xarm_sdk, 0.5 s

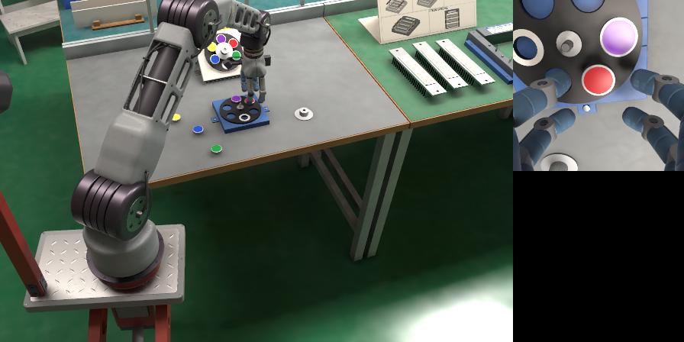R 891 -336 57, 0 0 -100, 99 15 0, 49, tips 18 -30 147, 18 35 146, -18 29 146, -18 -30 146. Base. Camera -435 -231 1084, 69 -6 -72, -8 -100 1
arm.set_servo_cartesian([891.3, -335.9, 57.4, 180.0, -0.2, 98.8])
arm.set_gripper_position(328)
arm.move_thumb(18.4, -30.0, 146.6)
arm.move_index(18.4, 34.6, 146.3)
arm.move_middle(-18.4, 29.4, 146.2)
arm.move_ring(-18.4, -29.8, 145.9)
base.move(0.0, 0.0, 0.0)

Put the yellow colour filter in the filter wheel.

arm.set_servo_cartesian([861.9, -232.5, 68.2, 179.8, 0.0, 56.3])
arm.set_gripper_position(299)
arm.move_thumb(18.4, -30.2, 146.3)
arm.move_index(18.4, 30.5, 146.8)
arm.move_middle(-18.4, 28.6, 146.1)
arm.move_ring(-18.4, -29.7, 146.9)
base.move(-0.2, -0.1, 0.0)
